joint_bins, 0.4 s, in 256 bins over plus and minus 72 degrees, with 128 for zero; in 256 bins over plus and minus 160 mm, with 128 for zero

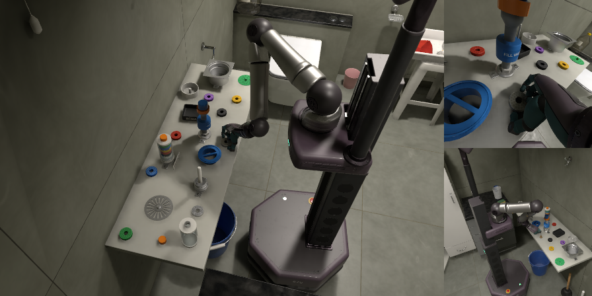R joints 47 79 33 133 21 -77 4, 399 -76 821, 34 17 -93, 46 -89 0, 34, tips 16 13 109, 15 80 110, 6 44 74, -10 40 66, -21 40 59. Torso joints 783. Base. Camera 285 961 2070, 8 -63 -77, -99 -12 0

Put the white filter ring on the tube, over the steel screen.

128 128 128 128 128 128 128 70 129 131 125 129 124 126 128 128 128 128 128 128 128 128 128 128 128 128 128
